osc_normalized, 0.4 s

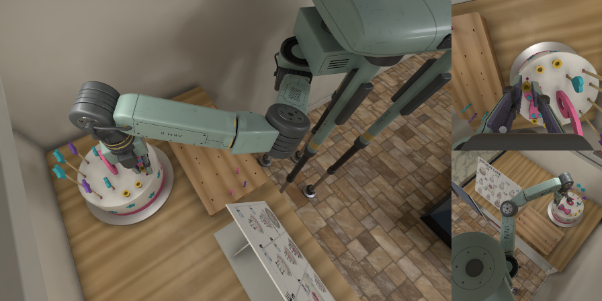R 729 258 1029, 0 0 -100, 98 22 0, 17. Base. Camera 553 539 1591, -9 -46 -88, -99 16 1

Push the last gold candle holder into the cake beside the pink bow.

[0.008, -0.002, -0.012, 0.000, 0.000, 0.000, 0.85, 0.000, 0.000, 0.000]
